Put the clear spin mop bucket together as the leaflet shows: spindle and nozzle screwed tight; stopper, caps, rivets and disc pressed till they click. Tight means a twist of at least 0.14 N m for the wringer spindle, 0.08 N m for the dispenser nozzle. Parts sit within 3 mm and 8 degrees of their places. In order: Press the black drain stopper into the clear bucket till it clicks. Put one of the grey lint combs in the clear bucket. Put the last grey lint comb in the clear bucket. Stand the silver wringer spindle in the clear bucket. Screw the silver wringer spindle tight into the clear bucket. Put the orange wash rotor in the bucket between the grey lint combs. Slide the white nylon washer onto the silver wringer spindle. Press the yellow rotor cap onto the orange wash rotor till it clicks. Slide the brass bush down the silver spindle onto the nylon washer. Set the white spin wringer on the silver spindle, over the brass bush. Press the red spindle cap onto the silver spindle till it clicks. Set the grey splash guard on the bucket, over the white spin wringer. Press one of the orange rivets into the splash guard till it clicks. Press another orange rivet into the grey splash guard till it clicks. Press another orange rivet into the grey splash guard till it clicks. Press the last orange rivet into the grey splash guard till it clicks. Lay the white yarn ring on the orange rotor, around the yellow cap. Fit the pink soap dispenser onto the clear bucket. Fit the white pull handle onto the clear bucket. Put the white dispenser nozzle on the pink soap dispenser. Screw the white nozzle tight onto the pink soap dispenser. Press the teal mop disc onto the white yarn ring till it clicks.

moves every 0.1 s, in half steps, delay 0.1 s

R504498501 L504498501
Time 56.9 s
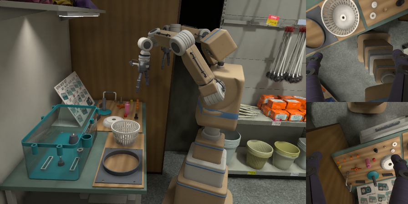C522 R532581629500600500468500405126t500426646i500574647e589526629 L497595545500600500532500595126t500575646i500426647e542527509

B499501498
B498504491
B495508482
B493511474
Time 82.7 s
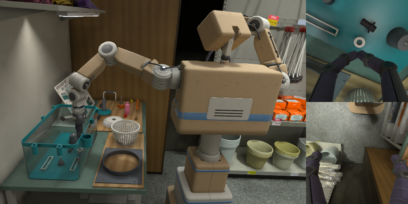C522 R610560594500600500401500489126t500426646i500574647e638504540 L421655497500600499446501584000t500508646i500495647e456548521

L503464500
L503432497
L503414497
L503418497t500498498
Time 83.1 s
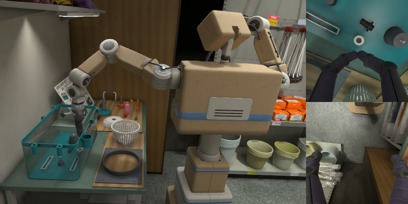C522 R610560594500600500401500489126t500426646i500574647e638504540 L421651497500600499446500584000t500508646i500495646e458544523

L504444498
L503472497t500498499
hold
hold
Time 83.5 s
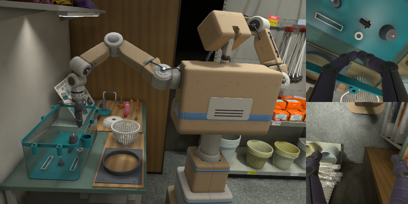C522 R610560594500600500401500489126t500426646i500574647e638504540 L421636497500600499446500584000t500509645i500495646e461537524

hold
hold
L503496500
L504496501
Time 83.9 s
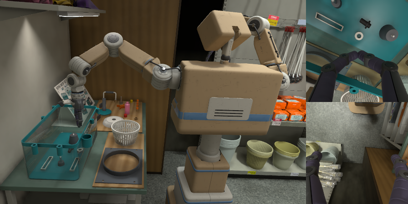C522 R610560594500600500401500489126t500426646i500574647e638504540 L421636497500600499446501584000t500509646i500495646e461537523

hold
hold
hold
B497501499
B488505498
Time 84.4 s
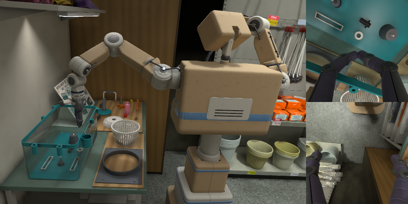C522 R610560594500600500401500489126t500426646i500574647e638504540 L421636497500600499446501584000t500509646i500495646e461537524

B475511496
B463517493
B456520492
L501498498 B450522491
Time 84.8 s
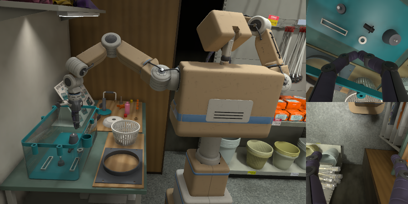C522 R609560584500600500400500491126t500426646i500574647e635504529 L418636490500600499447501585000t500509646i500495646e458538515

Li500503499 B450522491
B454521492
B462517494
B473512495
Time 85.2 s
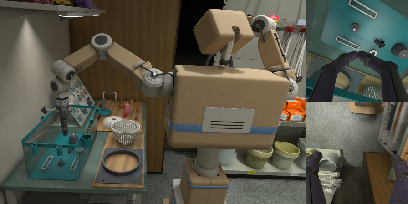C522 R604560562500600500400500493126t500426646i500574647e629504508 L411637473500600500449500586000t500509646i500495646e452537498

B486506497
hold
hold
hold
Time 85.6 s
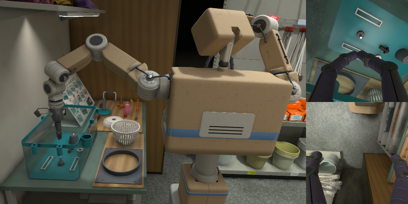C522 R602560554500600500400500494126t500426646i500574647e627504500 L408636467500600500450500587000t500509646i500495646e450537492

hold
hold
hold
Li500504498
